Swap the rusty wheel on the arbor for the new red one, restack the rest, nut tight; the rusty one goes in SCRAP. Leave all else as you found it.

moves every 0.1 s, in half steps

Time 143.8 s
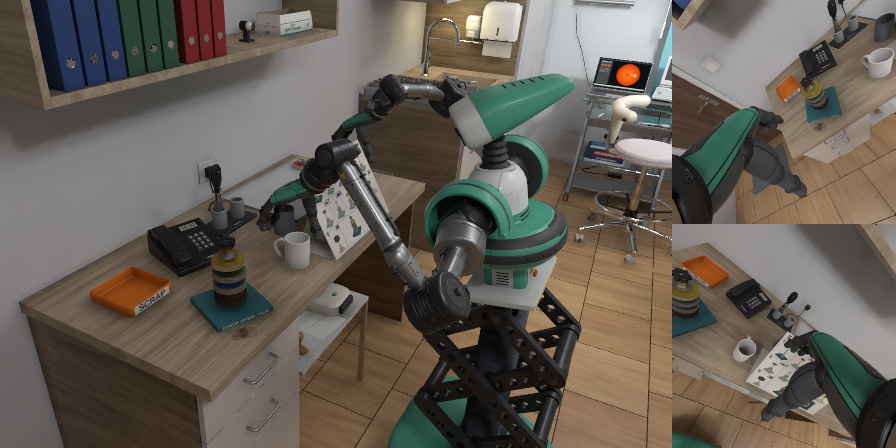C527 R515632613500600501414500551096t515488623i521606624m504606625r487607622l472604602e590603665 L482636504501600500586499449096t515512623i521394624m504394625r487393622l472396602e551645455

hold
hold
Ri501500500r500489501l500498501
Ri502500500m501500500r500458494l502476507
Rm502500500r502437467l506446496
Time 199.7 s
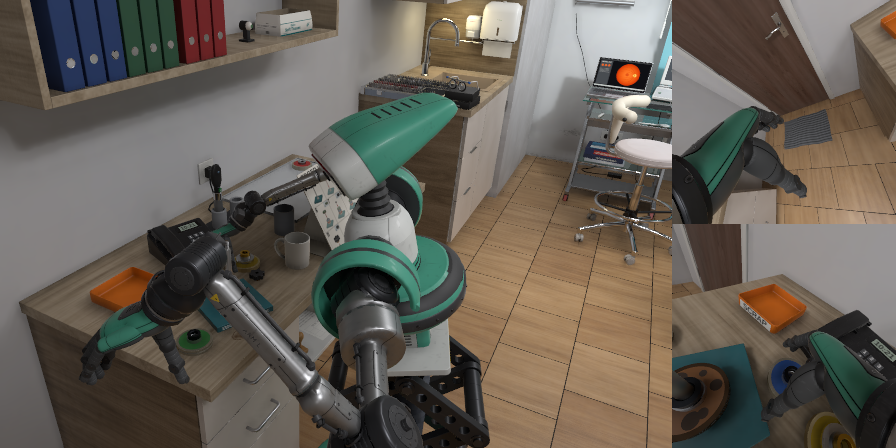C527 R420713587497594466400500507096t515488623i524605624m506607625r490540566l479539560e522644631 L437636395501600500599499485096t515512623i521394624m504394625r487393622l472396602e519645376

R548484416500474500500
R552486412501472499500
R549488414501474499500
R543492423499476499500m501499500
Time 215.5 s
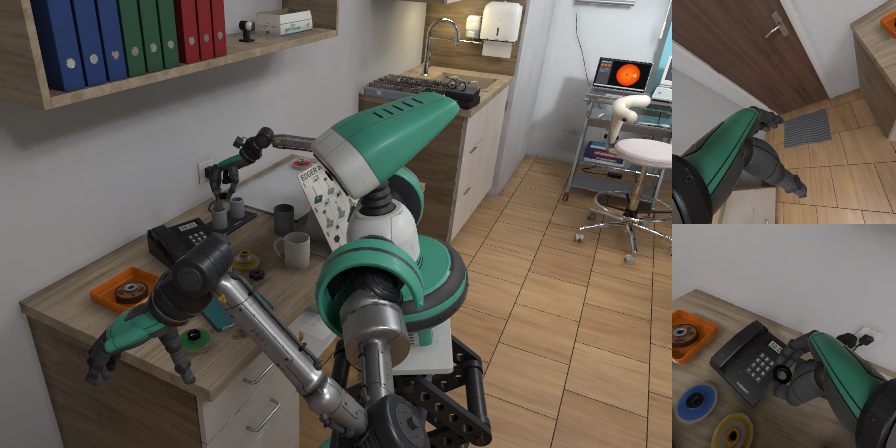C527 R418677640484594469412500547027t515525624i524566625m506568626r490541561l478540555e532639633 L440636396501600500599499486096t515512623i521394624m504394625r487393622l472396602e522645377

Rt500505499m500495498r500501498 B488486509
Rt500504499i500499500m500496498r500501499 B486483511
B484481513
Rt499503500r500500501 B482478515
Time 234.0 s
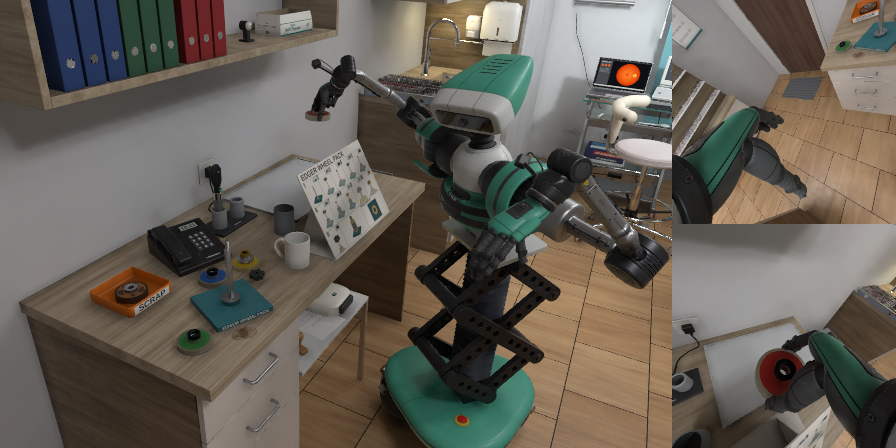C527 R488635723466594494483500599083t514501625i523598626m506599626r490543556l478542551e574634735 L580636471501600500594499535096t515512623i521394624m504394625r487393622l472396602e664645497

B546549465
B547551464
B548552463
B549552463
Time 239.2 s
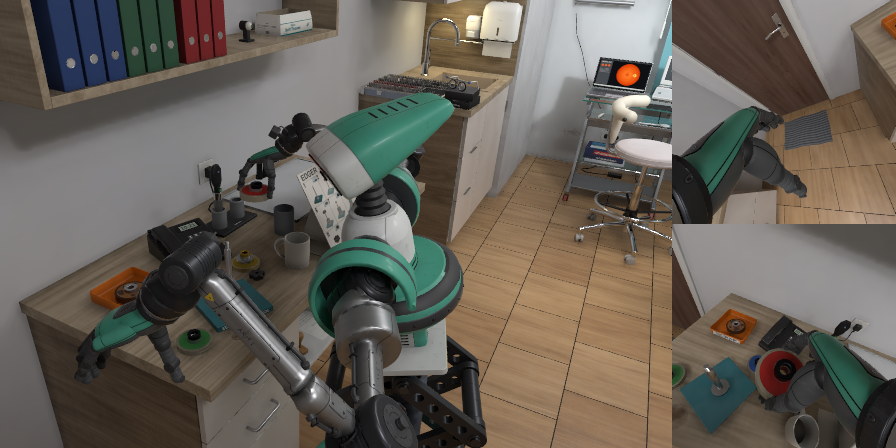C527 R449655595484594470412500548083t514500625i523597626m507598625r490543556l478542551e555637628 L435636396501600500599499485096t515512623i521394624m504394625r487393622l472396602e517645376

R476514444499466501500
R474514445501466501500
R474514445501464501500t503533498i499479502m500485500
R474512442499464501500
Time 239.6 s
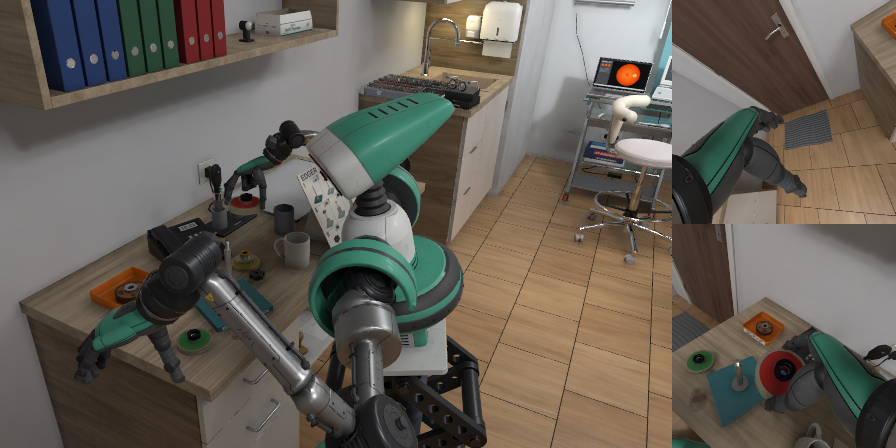C527 R444658582492594467403500523083t514500625i523597626m507598625r490543556l478542550e546637631 L435636396501600500599499485096t515512623i521394624m504394625r487393622l472396602e517645376

R474512442499466501500
R476514444500466500500
R474514445500466500500
R474512445499466501500
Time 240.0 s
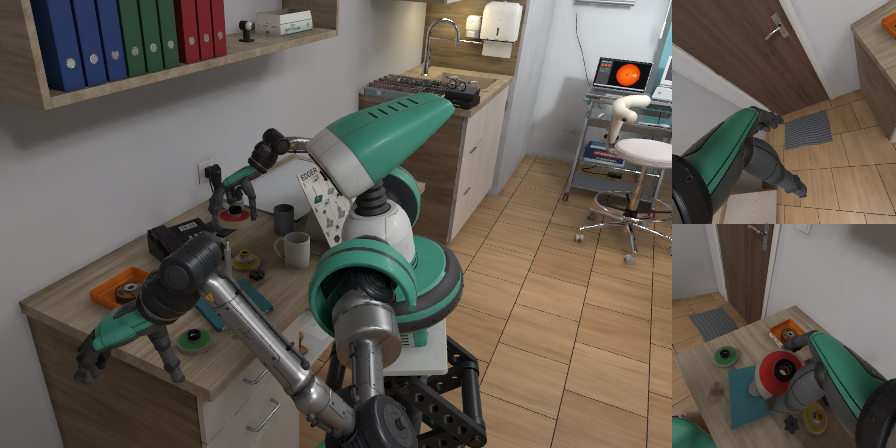C527 R438662570502594466400501497083t514500625i523597626m507598626r490543556l478542550e534638632 L435636396501600500599499485096t515512623i521394624m504394625r487393622l472396602e517645376

R475510449499468501500
R483510461500476500500e456500497
R490506474500484500500e473496497
R496498487500492503500
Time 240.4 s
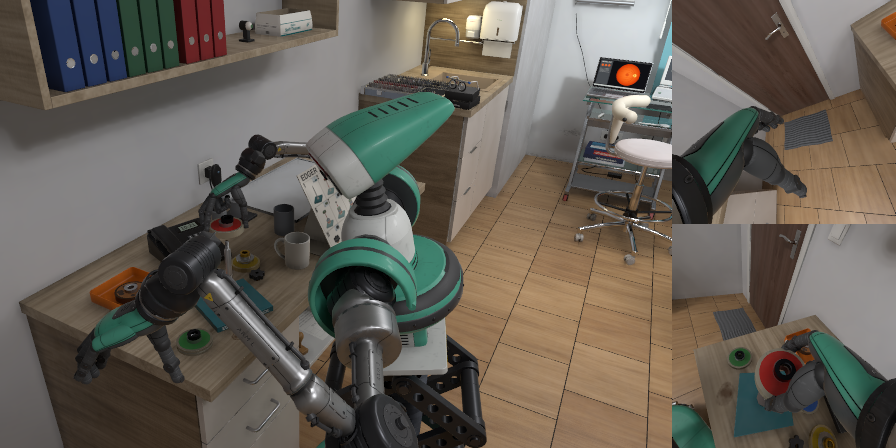C527 R435665562507594467402501480083t515500625i523597626m507598626r490543556l478542550e524639631 L435636396501600500599499485096t515512623i521394624m504394625r487393622l472396602e517645376

R499498496
hold
hold
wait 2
R503498500
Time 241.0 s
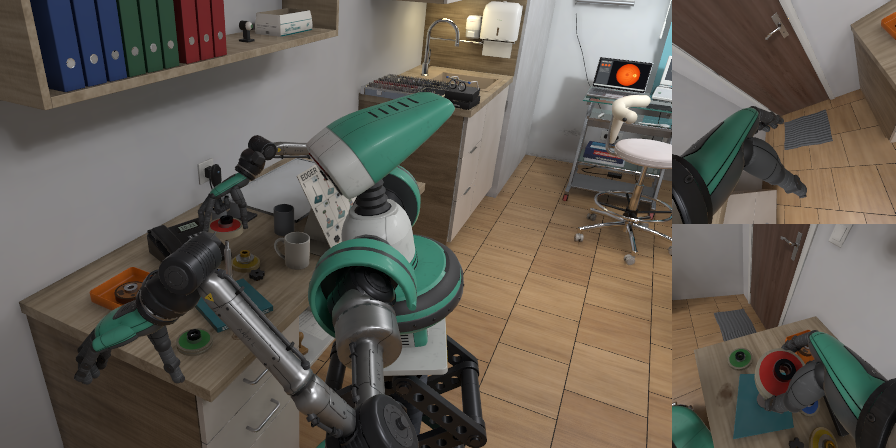C527 R435664562507594466402500480083t515500625i523597626m507598626r490543556l478542550e523639631 L435636396501600500599499485096t515512623i521394624m504394625r487393622l472396602e517645376

hold
R501498501
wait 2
Rt504533498m499485499
R500506500
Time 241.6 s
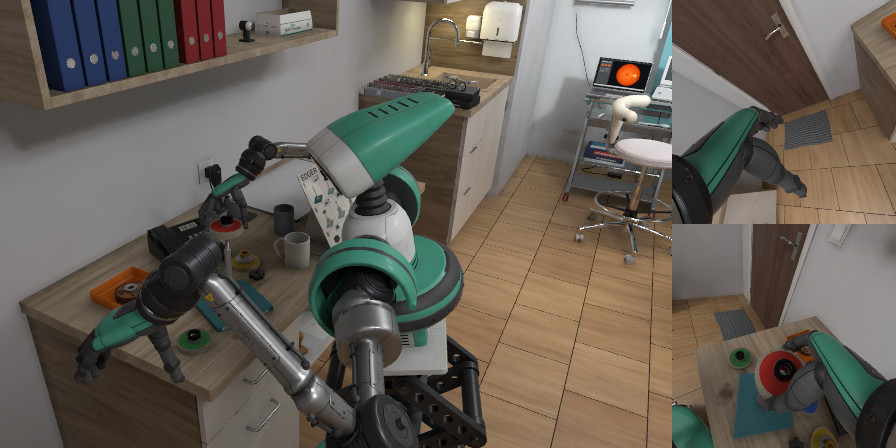C527 R435665562507594466402500480083t515500625i523597626m507598625r490543556l478542550e524639631 L435636396501600500599499485096t515512623i521394624m504394625r487393622l472396602e517645376

R500522500
R500534500
R500540500
R500542500
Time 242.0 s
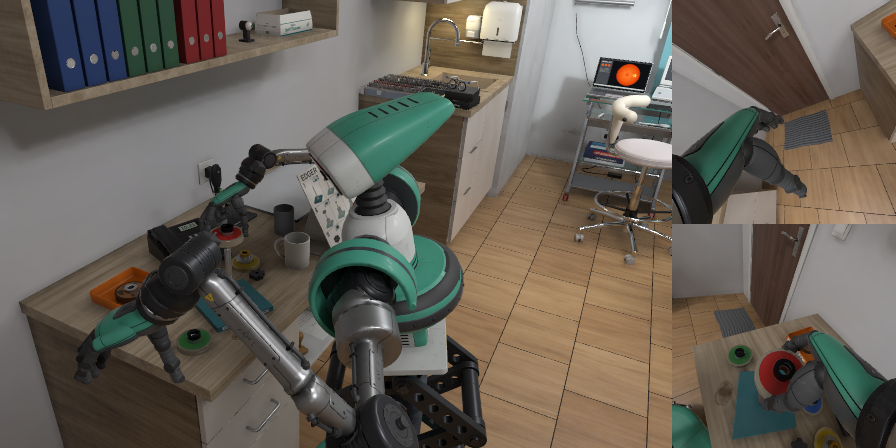C527 R435672562507594466402500480083t516500625i523597626m506598625r490543556l478542550e525640631 L435636396501600500599499485096t515512623i521394624m504394625r487393622l472396602e517645376

R500542500t501533498
R500542500
R501542501
R500548500
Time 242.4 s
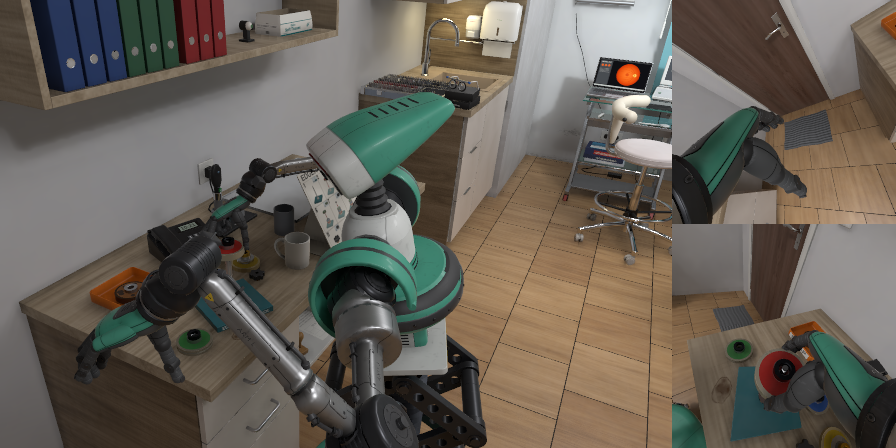C527 R435682562507594466402500480083t516500625i523597627m506598625r490543556l478542550e526642631 L435636396501600500599499485096t515512623i521394624m504394625r487393622l472396602e517645376

R500558500
R500572500
R500586500500502500500t500533498m501486500
R500592500
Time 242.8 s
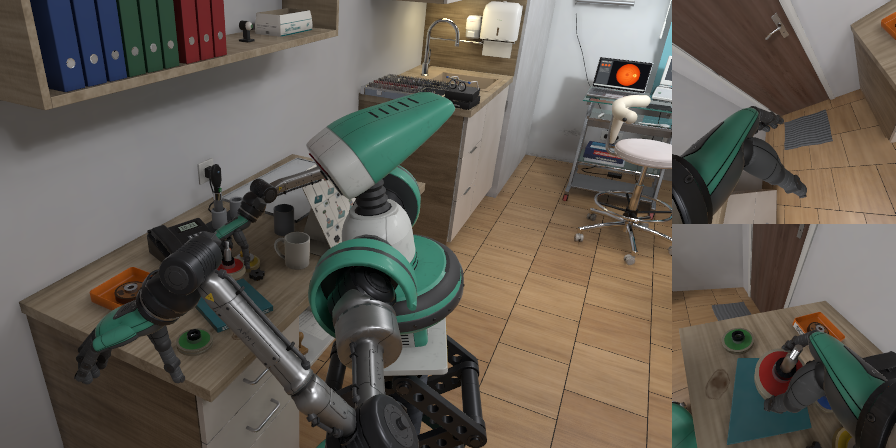C527 R435698562507594466402500480083t515499625i523597627m506598625r490543556l478542550e525645631 L435636396501600500599499485096t515512623i521394624m504394625r487393622l472396602e517645376

R499590501
R499576501
R499552501
R499530501
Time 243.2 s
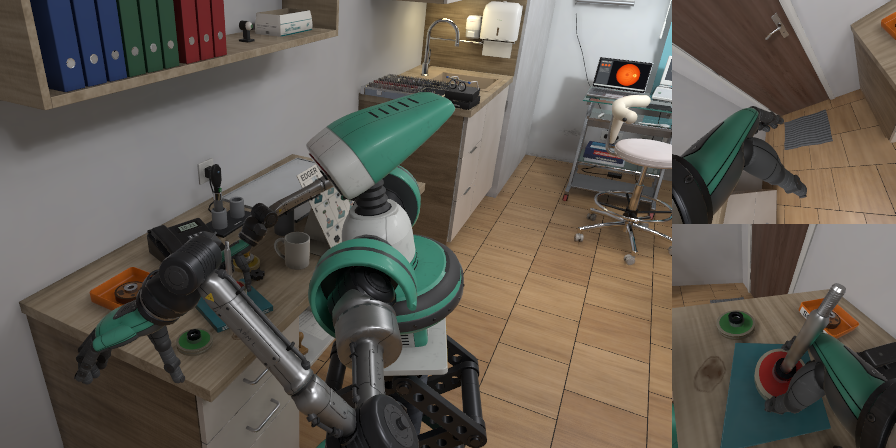C527 R435715562507594466402500480083t514499624i523596627m507597626r490543556l478542550e523649631 L435636396501600500599499485096t515512623i521394624m504394625r487393622l472396602e517645376

hold
hold
R500498500
hold
R500500500t501518501i499491501m500494500
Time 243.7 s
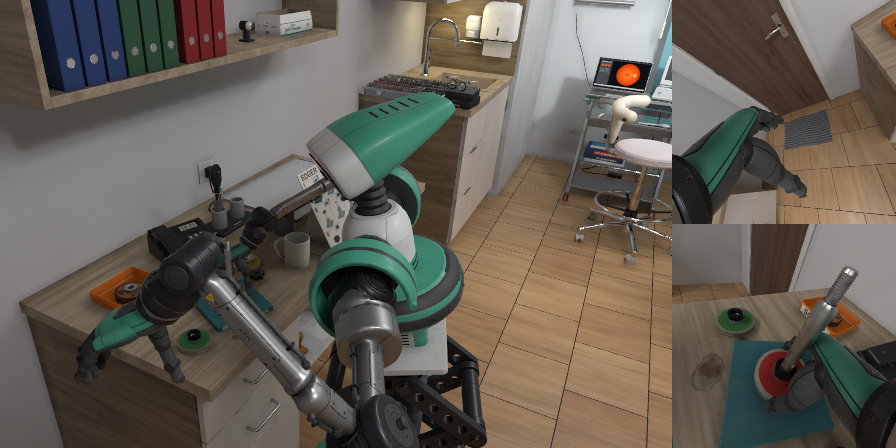C527 R435716562507594466402500480084t514498624i523596627m507597626r490543556l478542550e523650630 L435636396501600500599499485096t515512623i521394624m504394625r487393622l472396602e517645376

Rt500499500i500499500m500499500
Ri500501500m500501500
Rt500499500i500502500m500502500
Rt500499500m500502500
Rt500499500i500502499m500503500
Rt500492499i500504499m500507500r500498503l500499503
Rt501493499i500505499r500499503
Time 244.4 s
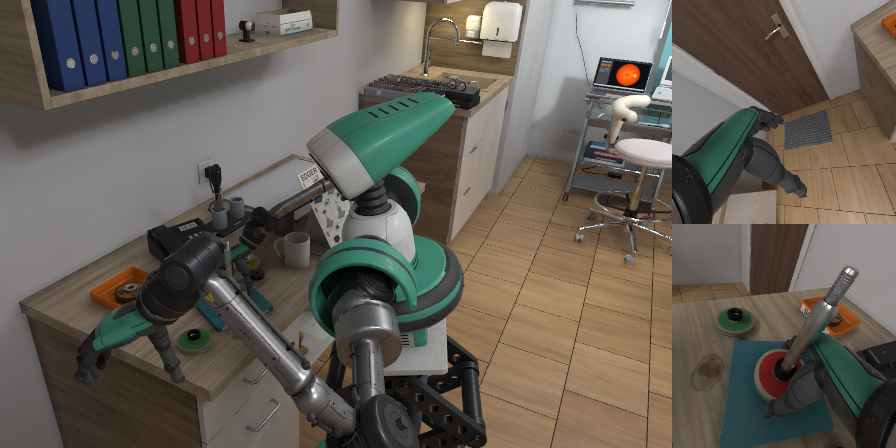C527 R435717562507594467402500480096t514490624i524602625m507604626r490542558l478541552e523650630 L435636396501600500599499485096t515512623i521394624m504394625r487393622l472396602e517645376

Ri500504499m499504500r500498506l501498506
Ri500502499r500499504l500499503
hold
Ri500502499r500500502l500500502
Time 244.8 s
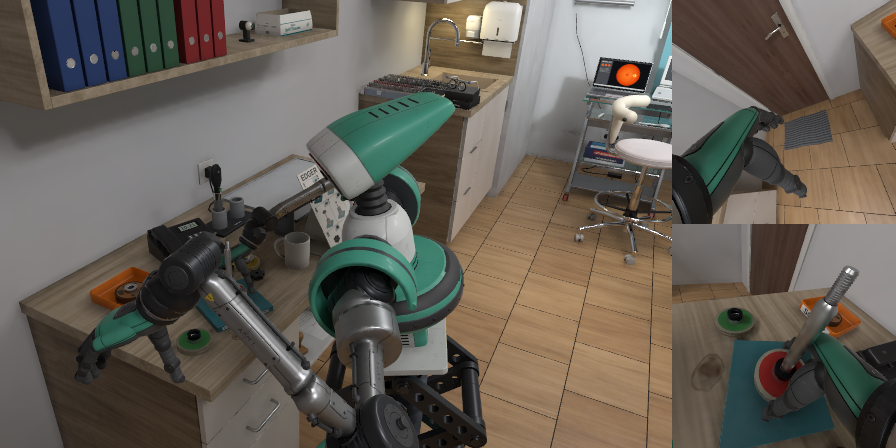C527 R435717562507594467402500480096t515488623i523601626m506606626r490541563l478540557e523650630 L435636396501600500599499485096t515512623i521394624m504394625r487393622l472396602e517645376

Rr500500502
Rr500500502
Rr500500502l501500502
hold
hold
Rr500499501
hold
hold
hold
Rl500499500
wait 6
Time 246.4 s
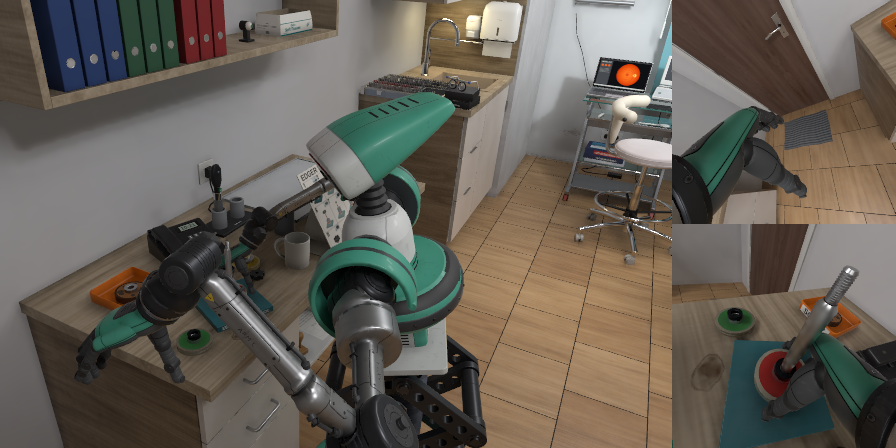C527 R435717562507594467402500480096t515488623i523601626m506606626r490540566l479539559e523650630 L435636396501600500599499485096t515512623i521394624m504394625r487393622l472396602e517645376

R500490500
R500476500
R495468507500502500500
R489470521500506500500
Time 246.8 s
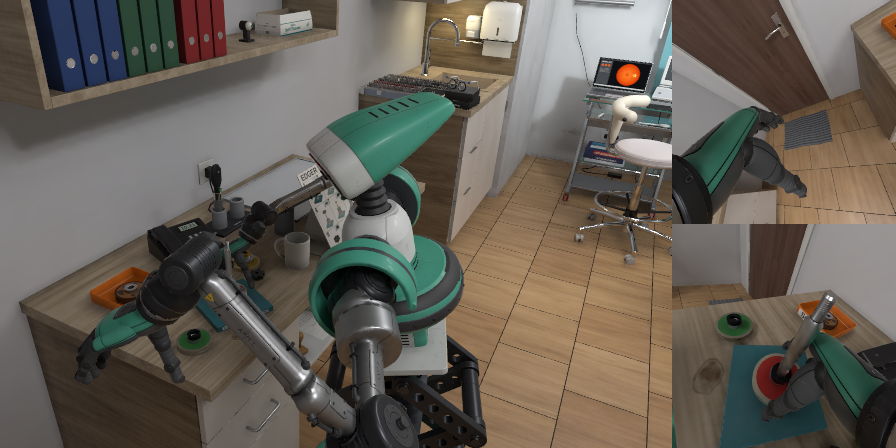C527 R434711563506594467402500481096t515488623i523601626m506606626r490540566l479539559e524649631 L435636396501600500599499485096t515512623i521394624m504394625r487393622l472396602e517645376

R478480542500512500500
R466490561500518500500
R457498575500522500500
R454502583500524500500e494492500
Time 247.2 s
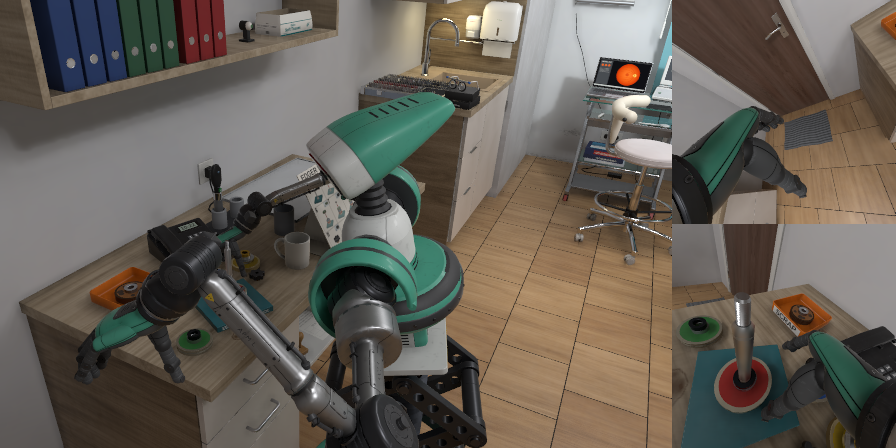C527 R426710577502594466400500495096t515488623i523601626m506606626r490540566l479539559e525647631 L435636396501600500599499485096t515512623i521394624m504394625r487393622l472396602e517645376

R454504583500526500500
R454502580500524500500
R463502566500520500500
R474502546501516501500
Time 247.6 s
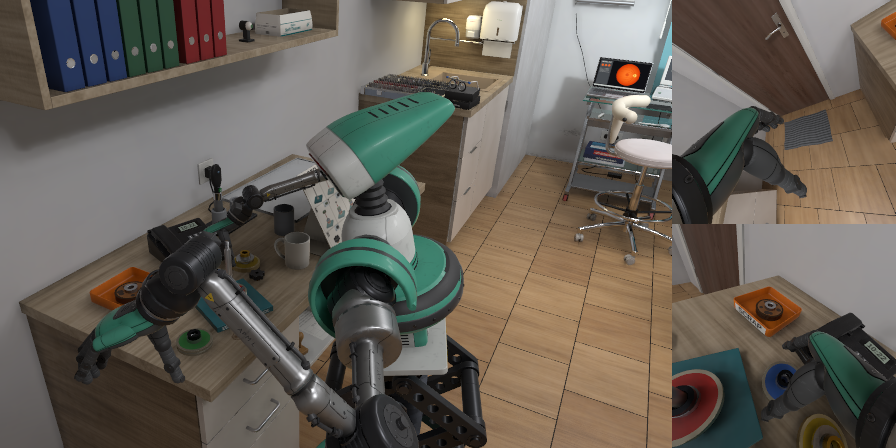C527 R417711593496594466401500512096t515488623i523601626m506606626r490540566l479539559e523647631 L435636396501600500599499485096t515512623i521394624m504394625r487393622l472396602e517645376

R486500526501510501500
R494500511
R498500504
hold
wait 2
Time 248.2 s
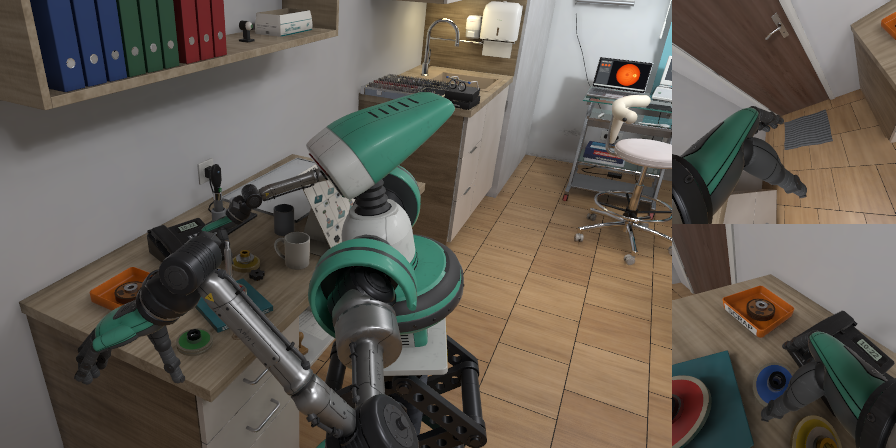C527 R415711595495594466401500515096t515488623i523601626m506606626r490540566l479539559e522647631 L435636396501600500599499485096t515512623i521394624m504394625r487393622l472396602e517645376

hold
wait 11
R500514500
R501532501
R501548501
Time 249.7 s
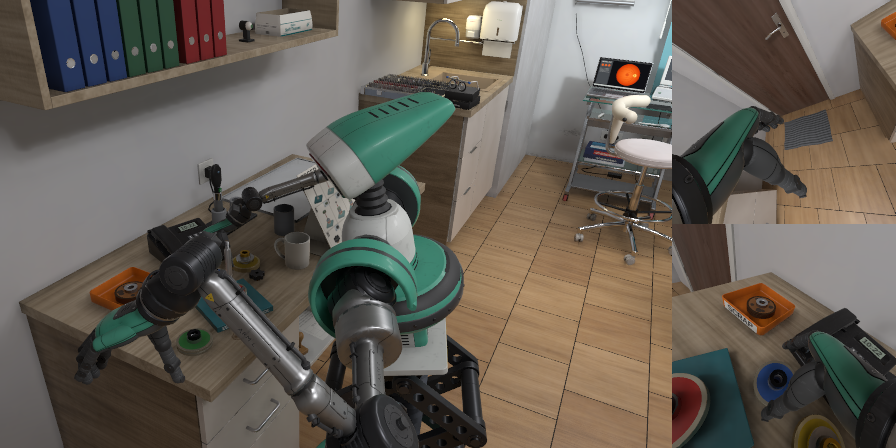C527 R416714595495594466401500515096t515488623i523602626m506606626r490540566l479539559e522648630 L435636396501600500599499485096t515512623i521394624m504394625r487393622l472396602e517645376

R500556500
R500548500
R500532500
R501516501
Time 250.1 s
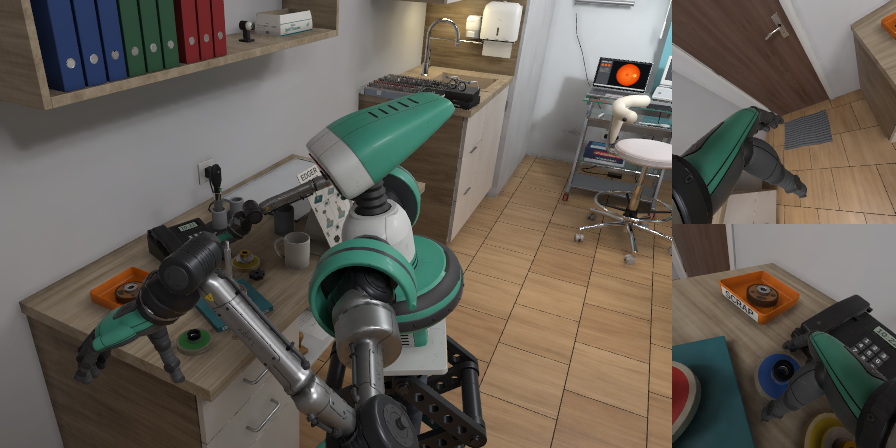C527 R416724595495594466401500514096t515488623i523602626m506606626r490540566l479539559e520651630 L435636396501600500599499485096t515512623i521394624m504394625r487393622l472396602e517645376

hold
hold
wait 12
Rt500508502i500499500m500497500
Rt500510502i500493500m500491500
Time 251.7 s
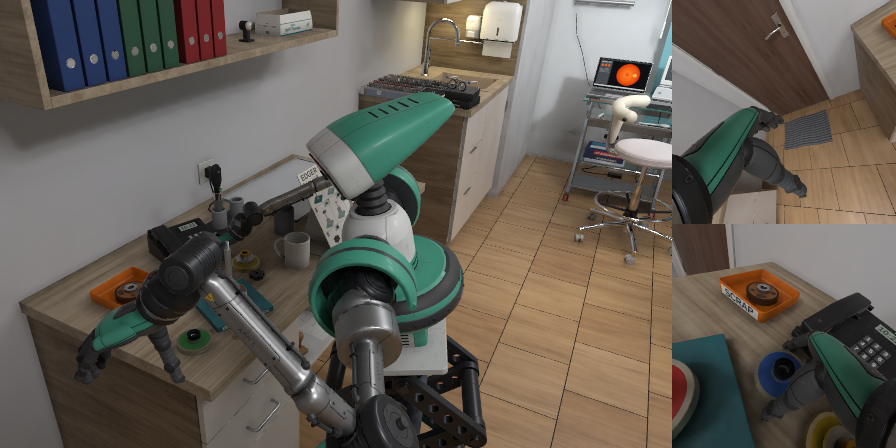C527 R416725595495594466401500514096t515490624i523601626m506606626r490540566l479539559e520651630 L435636396501600500599499485096t515512623i521394624m504394625r487393622l472396602e517645376

Rt500508501i500492500m500489500
Rt500504500i500495499m500490500
Rt500498500i500507500m500496500
Rt500509502i500499501m500499500r500500499
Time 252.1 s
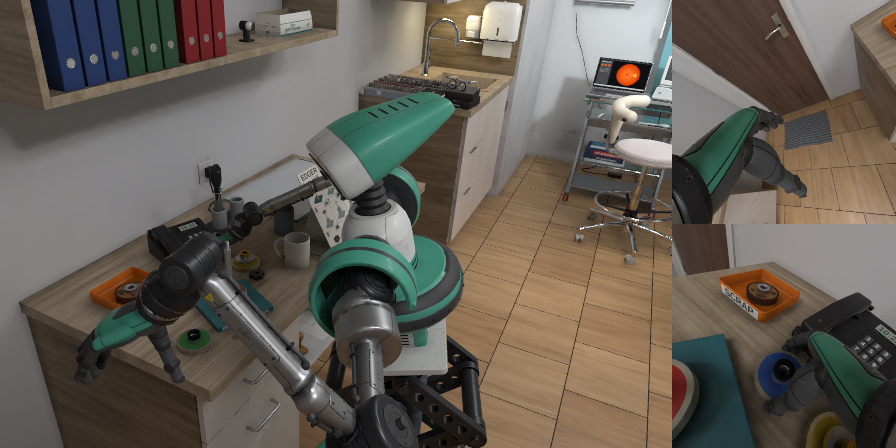C527 R416725595495594466401500514087t515495624i523597625m506596626r490540566l479539559e520651630 L435636396501600500599499485096t515512623i521394624m504394625r487393622l472396602e517645376

Rt501523502i500490502m500493500r500500497l500501498
Rt501536499i499481501m500486499l501500497
Rt501535499m500483499r500500497l501501497
Rt501533499i499484501m500482499r500500497l501501497
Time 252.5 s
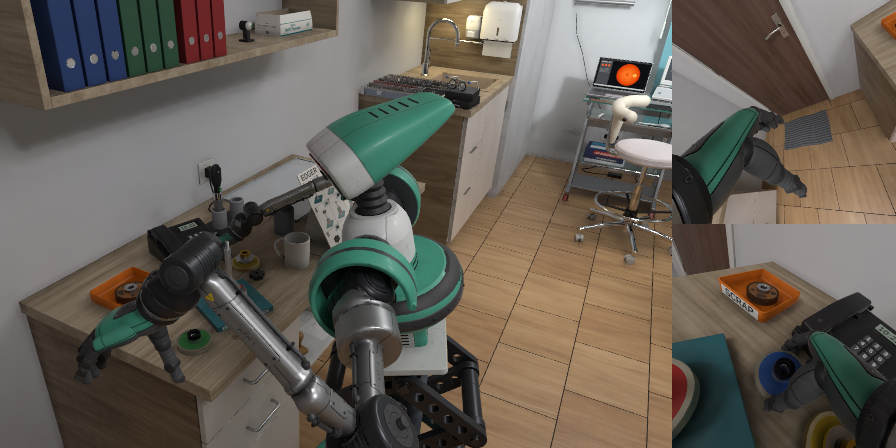C527 R416725595495594466401500514082t515500625i524596626m506597625r490540563l479539557e520651630 L435636396501600500599499485096t515512623i521394624m504394625r487393622l472396602e517645376

Rr500500497
Rr500500497l500500498
R499494499r500500497l500500498
R499480499
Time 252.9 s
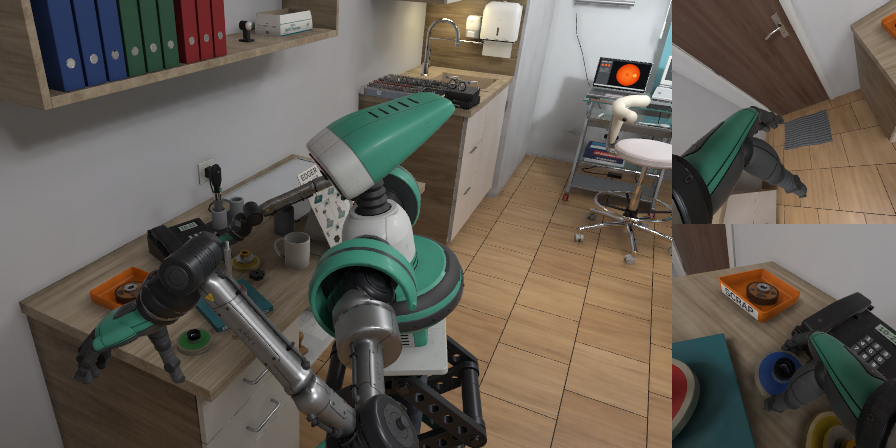C527 R416725595495594466401500514082t515500625i524596626m506597625r490540559l479540554e520651630 L435636396501600500599499485096t515512623i521394624m504394625r487393622l472396602e517645376

R501458499r500501498l500501498
R503432494500496500500
R506410489500490500500
R511398482500486500500r499501499l500501499
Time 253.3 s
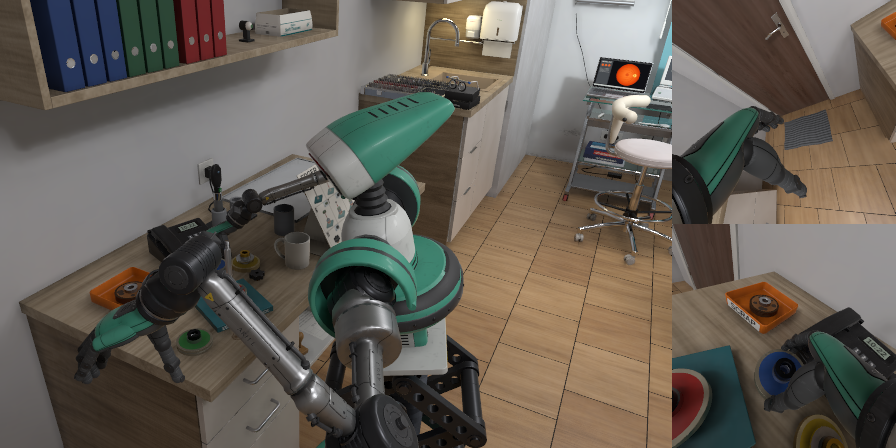C527 R416712594496594466401500511082t515500625i524596626m506597625r490541557l479541552e522648631 L435636396501600500599499485096t515512623i521394624m504394625r487393622l472396602e517645376

R512394478500484500500
R514394477500482500500
R514396477500480500500r500502499
R515398475500480500500
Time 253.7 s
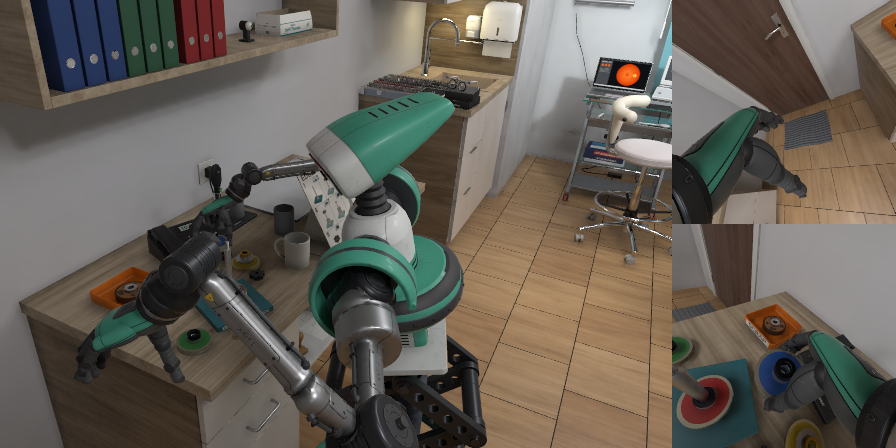C527 R419690589500594466400500499082t515500625i524596626m506597625r490542556l478542551e525643631 L435636396501600500599499485096t515512623i521394624m504394625r487393622l472396602e517645376

R515402472500482500500
R521414464499482499500
R526426454499482499500e492482500
R531442445500486500500
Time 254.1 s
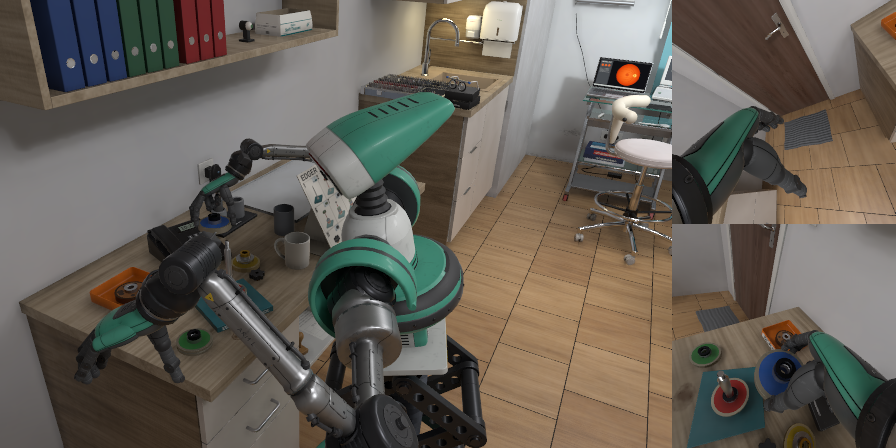C527 R424671582505594466401500486082t515500625i524596626m506597625r490543556l478542551e524640631 L435636396501600500599499485096t515512623i521394624m504394625r487393622l472396602e517645376

R535456438500492500500
R541474432499494499500
R541484432
R534492445500498500500
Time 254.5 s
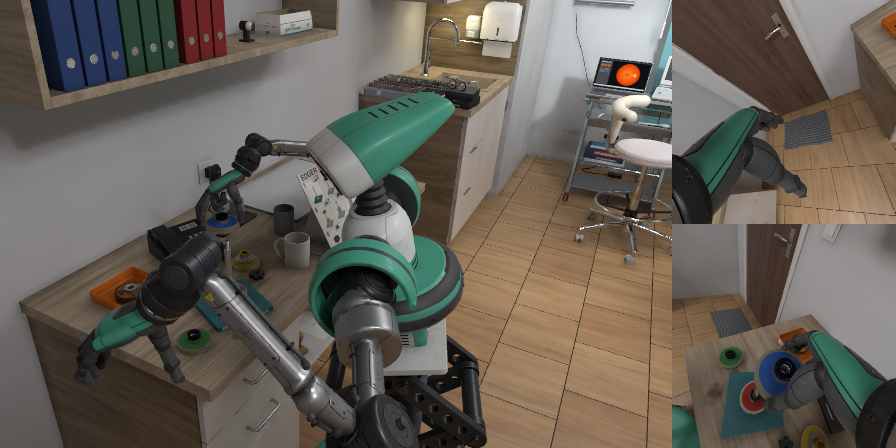C527 R432665567507594466402500481082t515500625i524596626m506597625r490543556l478542551e524639631 L435636396501600500599499485096t515512623i521394624m504394625r487393622l472396602e517645376

R521496461500498500500
R511498479
hold
hold
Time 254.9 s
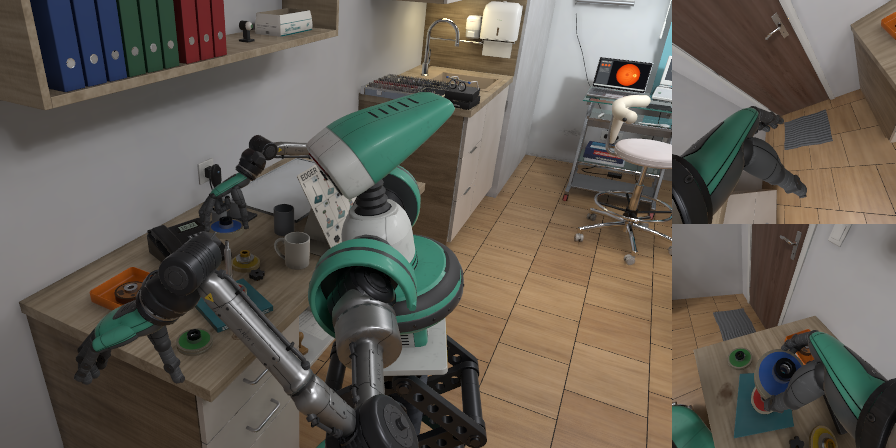C527 R435664562507594467402500480082t515500625i524596626m506597625r490543556l478542551e524639631 L435636396501600500599499485096t515512623i521394624m504394625r487393622l472396602e517645376

R501500501
R501512501t502532499i498483501
R501526501
R500534500
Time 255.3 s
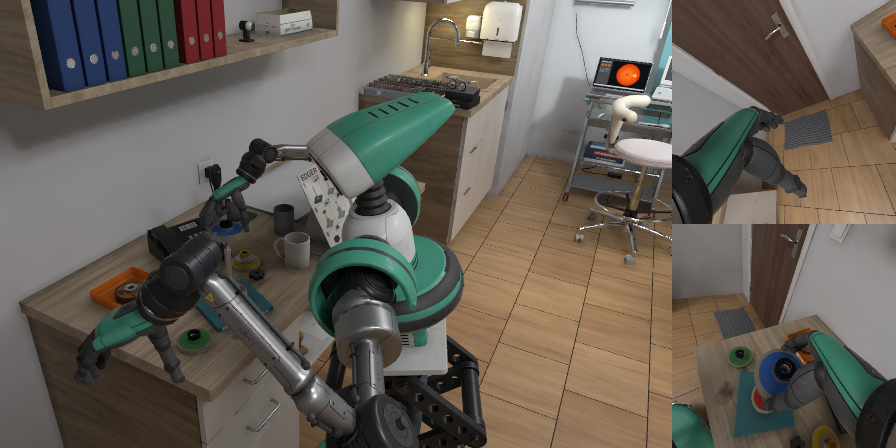C527 R435668562507594467402500480082t515500625i523596626m506597625r490543556l478542551e524639631 L435636396501600500599499485096t515512623i521394624m504394625r487393622l472396602e517645376

R499536501
R500538500
R501538501
R500536500
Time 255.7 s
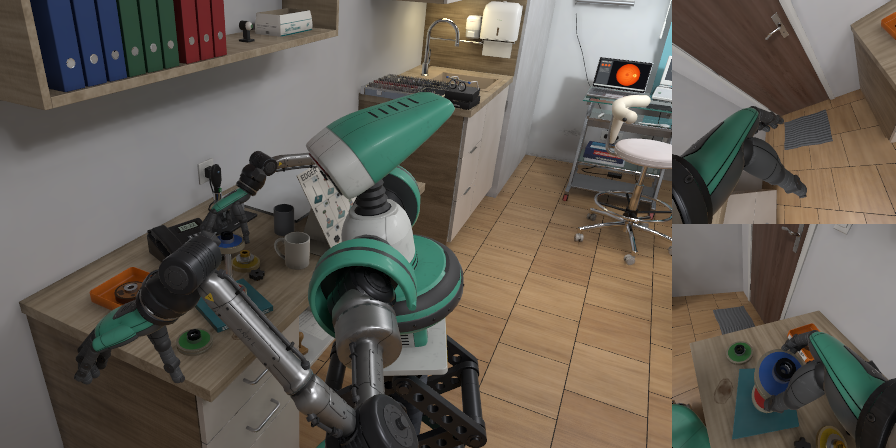C527 R435677562507594467402500480082t515500625i523596626m506597625r490543556l478542551e526641631 L435636396501600500599499485096t515512623i521394624m504394625r487393622l472396602e517645376

R500538500
R500540500
R501544501
R501556501
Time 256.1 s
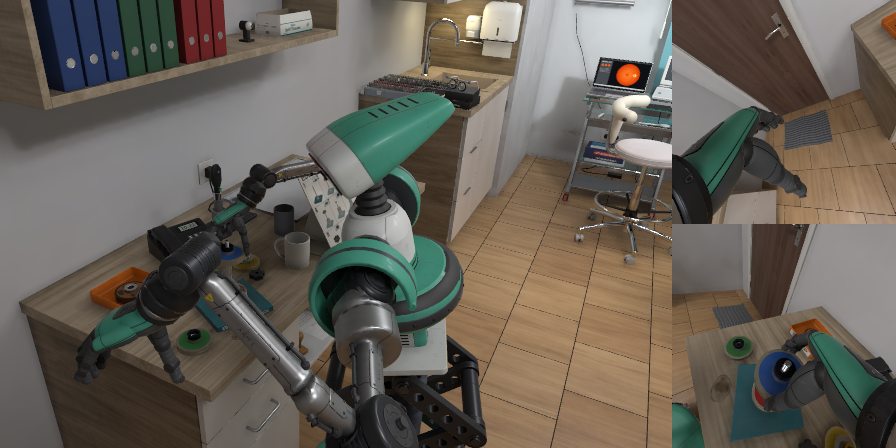C527 R435686562507594466402500480082t516500625i523596626m506597625r490543556l478542551e526643631 L435636396501600500599499485096t515512623i521394624m504394625r487393622l472396602e517645376

R501570501
R500574500
R500570500
R500554500
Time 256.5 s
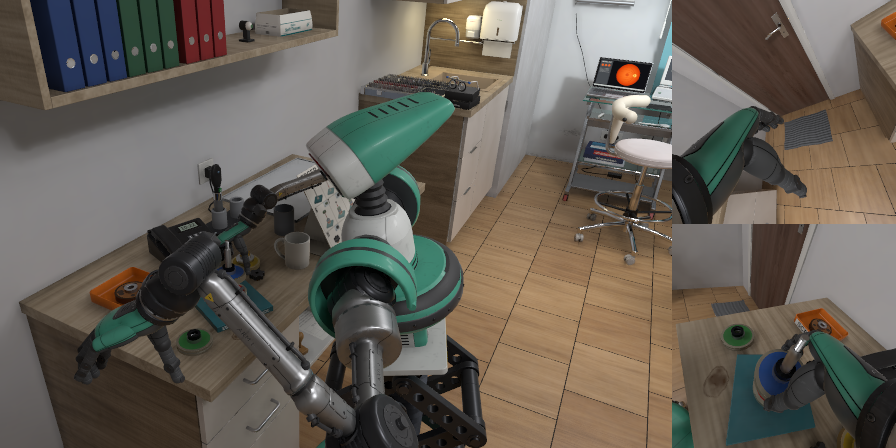C527 R435702562507594467402500480082t516500625i523596626m506597626r490543556l478542551e525646631 L435636396501600500599499485096t515512623i521394624m504394625r487393622l472396602e517645376

R501534501
R501516501
hold
hold
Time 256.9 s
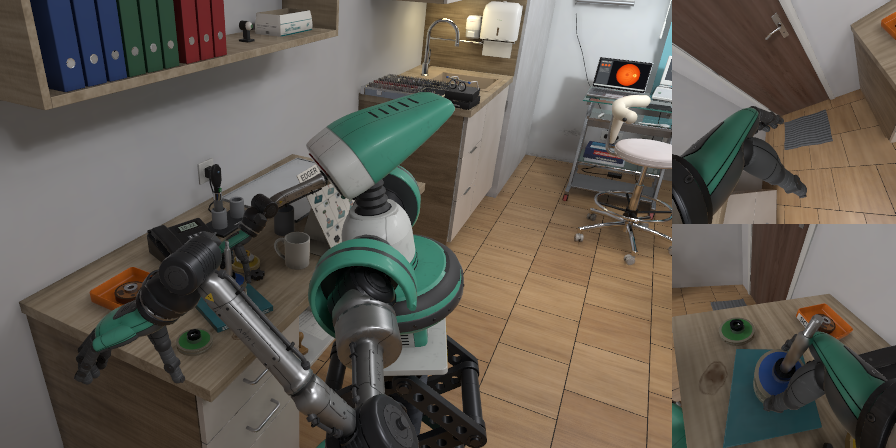C527 R435707562507594467402500480082t516500625i523596626m506597625r490543556l478542551e525647631 L435636396501600500599499485096t515512623i521394624m504394625r487393622l472396602e517645376

hold
R500500500t500516501i499491501m500491500
Rt500501500i499500500m500500501
Rt500499500i500501500m500501500
Rt500499500i500502500m500502500
Rt500499501i500502501m500502500
Rt500498500i500502500m500502500
Rt500493499i500506499m500507500r500499504l501498502
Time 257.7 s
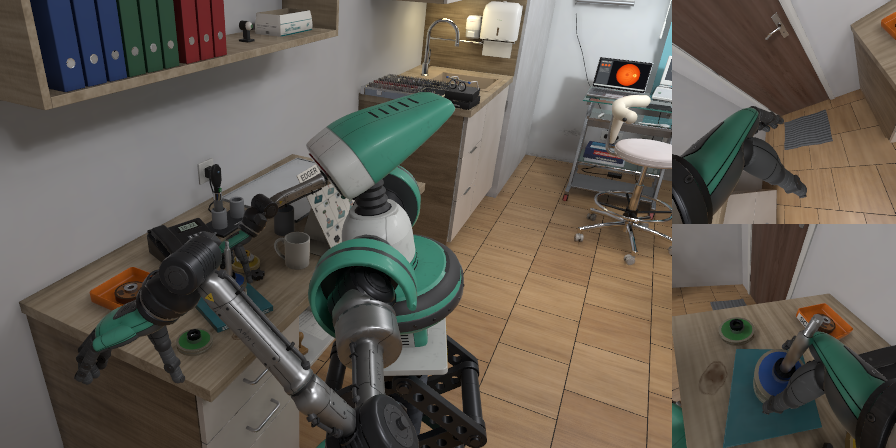C527 R435707562507594467402500480090t516496625i523601626m506600626r490543556l478542551e525647631 L435636396501600500599499485096t515512623i521394624m504394625r487393622l472396602e517645376

Rl501498503
Rt499495499i500507498r500497504l500498506
Rr500499505
Rt500498499i500502499r500499505
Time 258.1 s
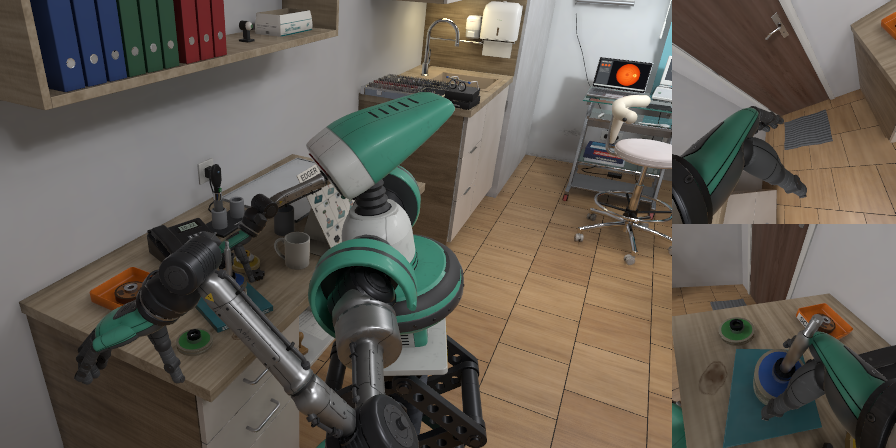C527 R435707562507594467402500480096t515489623i523606624m506606626r490540562l478539557e525647631 L435636396501600500599499485096t515512623i521394624m504394625r487393622l472396602e517645376

Rr500501503l501500502
Rt500499500r500500502
Rl500500502
Rl500500501
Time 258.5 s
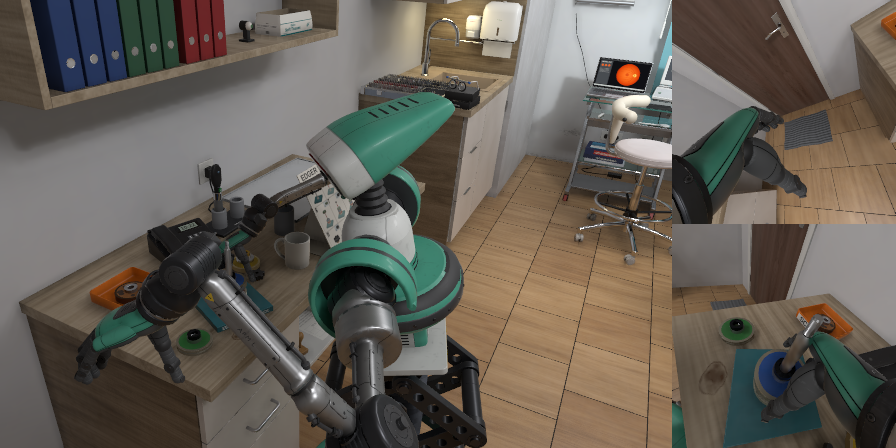C527 R435707562507594467402500480096t515488623i523606624m506606626r490540566l478539559e525647631 L435636396501600500599499485096t515512623i521394624m504394625r487393622l472396602e517645376

Rr500500501
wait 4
R500490500
R500474500
R500448500
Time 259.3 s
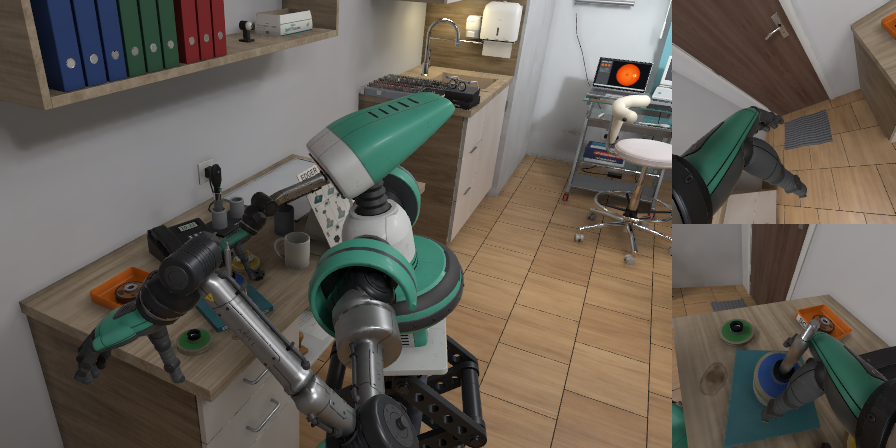C527 R435704562507594467402500480096t515488623i523606624m506606626r490540566l479539559e525646631 L435636396501600500599499485096t515512623i521394624m504394625r487393622l472396602e517645376

R501422499
R500410494
R495412486e486480499
R491422473500502500500
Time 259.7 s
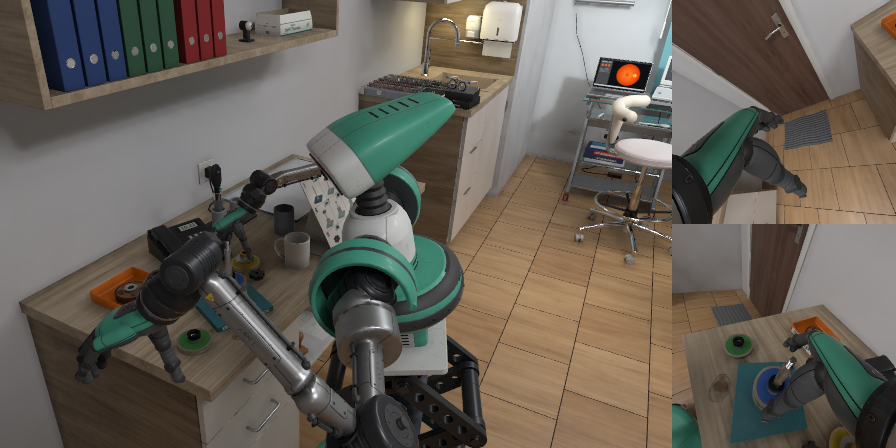C527 R434686561507594467402500480096t515488623i523606624m506606626r490540566l479539559e525643631 L435636396501600500599499485096t515512623i521394624m504394625r487393622l472396602e517645376

R485434460500506500500
R480448448499512499500
R474462437500518500500
R469478422500522500500
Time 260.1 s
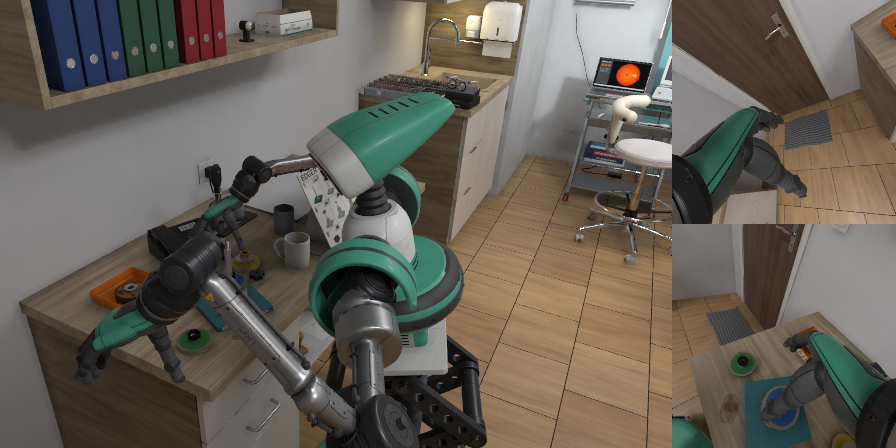C527 R430675550504594466401500489096t515488623i523606624m506606626r490540566l479539559e513641629 L435636396501600500599499485096t515512623i521394624m504394625r487393622l472396602e517645376

R464488411500524500500
R464502411500524500500e400498453
R467514416500524500500e409498448
R473526429500522500500
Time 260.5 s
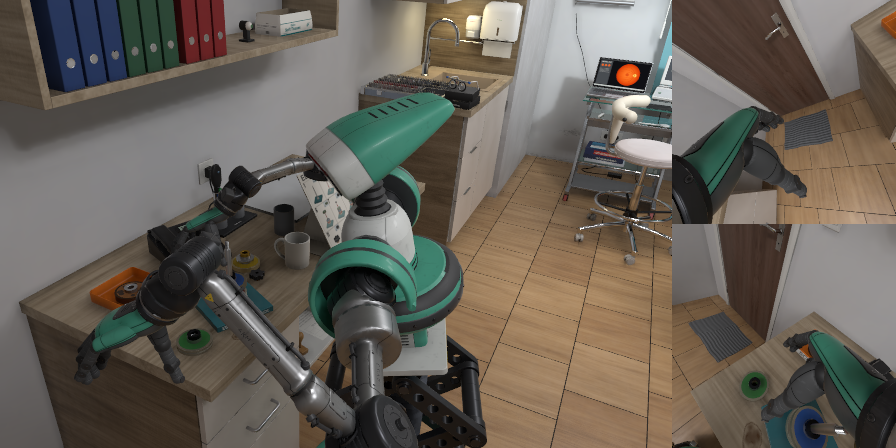C527 R422675531498594466400501507096t515488623i523606624m506606626r490540566l479539559e492641619 L435636396501600500599499485096t515512623i521394624m504394625r487393622l472396602e517645376

R480540445499516501500
R486554464499508501500
R490564477
R495574488
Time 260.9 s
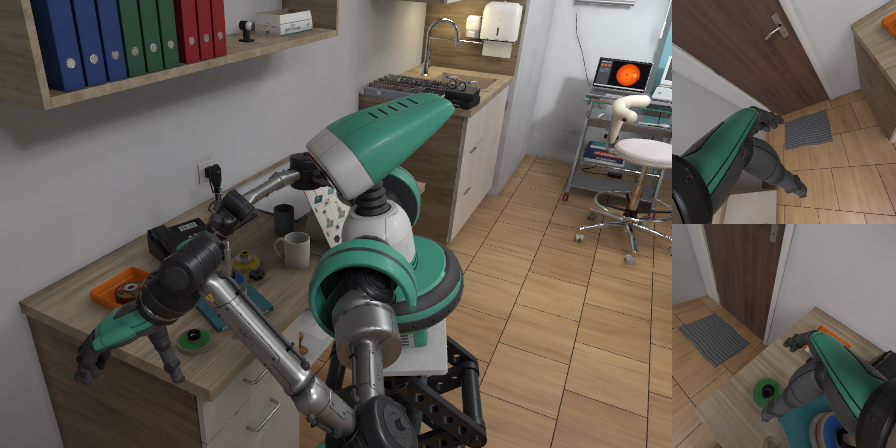C527 R418686522495594466401500514096t515488623i523606624m506606626r490540566l479539559e483646612 L435636396501600500599499485096t515512623i521394624m504394625r487393622l472396602e517645376

R499584496
R500584500
R500578500
R500564500
